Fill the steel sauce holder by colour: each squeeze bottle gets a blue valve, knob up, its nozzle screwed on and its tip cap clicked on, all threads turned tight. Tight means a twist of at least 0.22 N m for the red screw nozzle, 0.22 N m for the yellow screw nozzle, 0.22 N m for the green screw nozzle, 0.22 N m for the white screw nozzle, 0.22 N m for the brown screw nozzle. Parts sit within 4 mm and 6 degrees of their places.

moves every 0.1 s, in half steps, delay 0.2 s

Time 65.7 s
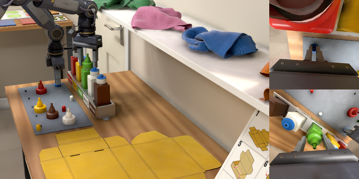C522 R453634649500600500411500545055e397551599 L415664677500600500538500407011e373542658

R499498498500416500500
R498498497500394500500
R498498497500384500500
R499498498501378502500
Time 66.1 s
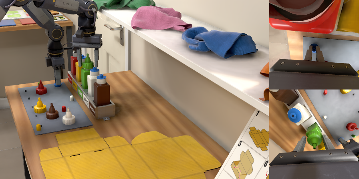C522 R452634649500600499402500482055e399551597 L415664677500600500538500407011e373542658

R499498498501376502500
R499498498500378500500
R496498498500378500500
R498498497500380500500e527510479
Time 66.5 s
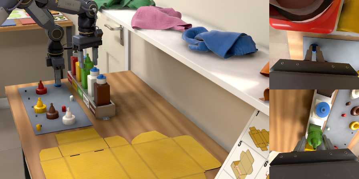C522 R453634649500600500452500412055e403551593 L415664677500600500538500407011e373542658

R499498498500378500500
R499498498500378500500
R499498498501376502500
R499498498501376502500
